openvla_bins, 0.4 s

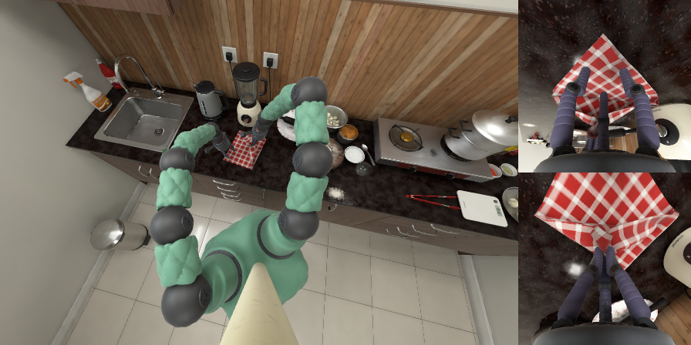R -29 -180 1046, -26 35 90, -75 -66 4, 6. L -186 -125 1067, 19 34 92, -77 -53 35, 50. Camera 976, 0 -41 -91

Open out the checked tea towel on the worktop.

128 128 129 128 128 128 12 132 128 130 128 128 128 126
